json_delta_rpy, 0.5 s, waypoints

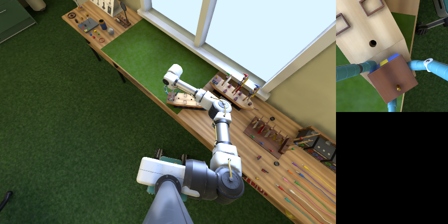R 581 99 106, -10 4 -99, -59 80 9, 58, tips 0 -35 200, 30 17 199, -31 19 200. Base. Camera 34 9 1194, 35 8 -93, 21 -98 0

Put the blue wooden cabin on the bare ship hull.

{"arm": {"position": {"x": 0.3, "y": 0.3, "z": -4.7}, "rotation": {"roll": -2.8, "pitch": 1.8, "yaw": -0.1}, "grip": 0.32, "thumb": {"thumb_x": 0.0, "thumb_y": 1.5, "thumb_z": -0.3}, "index": {"index_x": -0.3, "index_y": -0.2, "index_z": -0.1}, "middle": {"middle_x": 1.4, "middle_y": -1.4, "middle_z": -0.2}}, "base": {"forward": 0.0, "left": 0.4, "turn_left": 0.0}}
